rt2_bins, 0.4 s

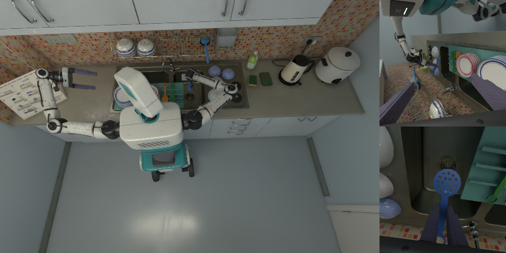R 540 -273 118, 49 -5 -87, 9 100 0, 15. L 402 362 398, 8 -86 -50, -5 50 -86, 128. Base. Camera -391 -174 1350, 39 -3 -92, -12 -99 -2

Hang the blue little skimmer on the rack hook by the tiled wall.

0 180 80 137 120 50 129 255 128 128 128 128 128 128 0 128 128 128
